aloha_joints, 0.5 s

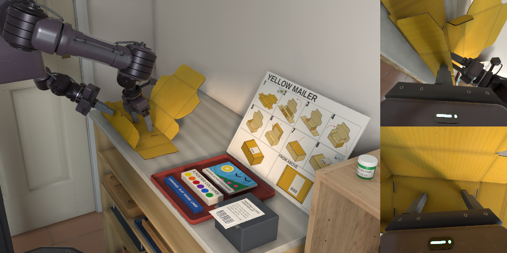R joints 67 15 -96 86 -67 -34 146, 469 7 17, 26 4 -96, 15 -99 0, 90. L joints 11 63 -80 121 29 -17 127, 379 98 50, 71 -51 -48, 39 -28 88, 0. Torso joints 814. Base. Camera -124 -1415 748, 44 79 -44, 87 -49 0
[0.193, 1.100, -1.393, 2.105, 0.504, -0.289, 2.222, 0.00, 1.168, 0.264, -1.667, 1.493, -1.171, -0.599, 2.545, 0.82, 0.814, 0.000, 0.000, 0.000]

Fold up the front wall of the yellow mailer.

[0.147, 1.120, -1.408, 2.142, 0.562, -0.274, 2.173, 0.00, 1.158, 0.262, -1.682, 1.481, -1.147, -0.601, 2.523, 0.82, 0.813, 0.000, 0.000, 0.000]
